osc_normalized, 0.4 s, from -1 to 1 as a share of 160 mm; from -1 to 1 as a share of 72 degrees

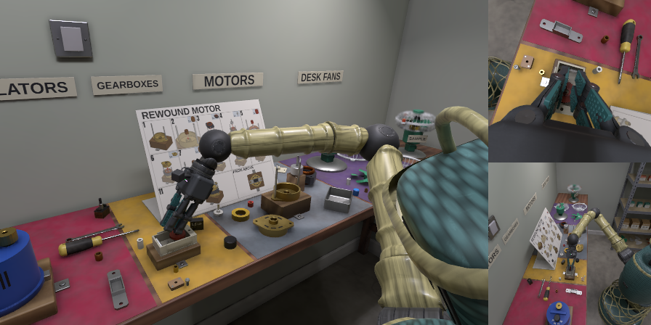R 647 -217 95, 25 50 -83, 89 -45 0, 14. Camera 175 270 518, 45 -82 -35, -87 -49 2

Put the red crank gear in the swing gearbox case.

[0.000, -0.003, -0.058, 0.000, 0.000, 0.000, 0.83]
